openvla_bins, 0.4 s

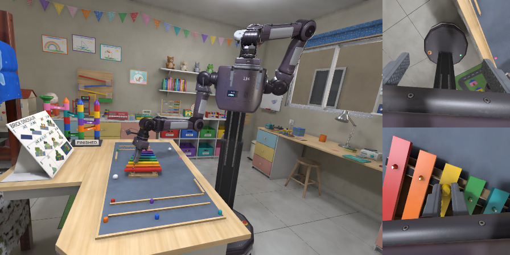R -314 181 1050, -30 95 3, -61 -22 76, 14. L 251 -199 884, -9 97 20, -96 -14 25, 110. Base. Camera 484, 10 -97 -20

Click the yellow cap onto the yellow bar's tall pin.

128 131 129 128 128 128 0 129 128 128 128 128 128 255 128 128 128
